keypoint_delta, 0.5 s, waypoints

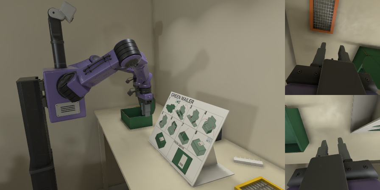R 7 341 1099, 1 100 1, 45 1 -89, 30. L -51 344 1621, 2 100 1, 34 0 -94, 36. Base. Camera 476, -1 21 98, 100 4 0

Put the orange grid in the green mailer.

R510504505498500499498500499 L509506505502500495499501504 B564500501
